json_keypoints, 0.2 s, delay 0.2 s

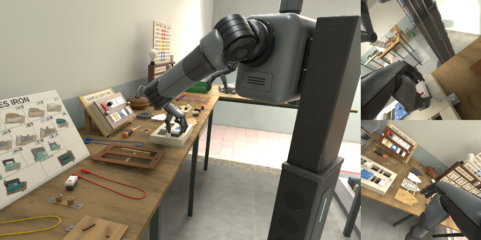R 540 -302 231, -2 0 -100, 94 34 -2, 96, tips 17 -13 122, 29 106 123, 6 107 125, -18 107 121. L 485 54 65, -2 -1 -100, 84 54 -2, 40, tips 17 -17 124, 26 -73 124, 6 -73 124, -14 -42 57. Base. Camera -320 778 463, 70 -65 -30, -67 -74 6
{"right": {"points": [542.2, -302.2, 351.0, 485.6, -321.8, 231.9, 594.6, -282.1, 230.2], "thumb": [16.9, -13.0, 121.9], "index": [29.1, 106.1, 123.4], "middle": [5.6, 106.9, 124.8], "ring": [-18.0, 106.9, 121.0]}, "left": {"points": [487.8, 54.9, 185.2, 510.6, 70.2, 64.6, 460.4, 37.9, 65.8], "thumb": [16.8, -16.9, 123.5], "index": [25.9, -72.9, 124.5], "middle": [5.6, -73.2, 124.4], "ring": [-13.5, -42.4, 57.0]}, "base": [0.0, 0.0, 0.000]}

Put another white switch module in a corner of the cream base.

{"right": {"points": [542.3, -302.1, 350.9, 485.8, -321.7, 231.8, 594.8, -282.0, 230.1], "thumb": [16.8, -12.7, 121.9], "index": [29.0, 106.2, 123.8], "middle": [5.6, 106.4, 124.7], "ring": [-18.0, 106.8, 121.1]}, "left": {"points": [488.0, 54.7, 177.9, 511.3, 70.2, 57.3, 460.2, 37.5, 58.5], "thumb": [17.1, -15.6, 123.6], "index": [25.9, -74.1, 124.5], "middle": [5.6, -74.2, 124.3], "ring": [-13.3, -42.0, 57.2]}}
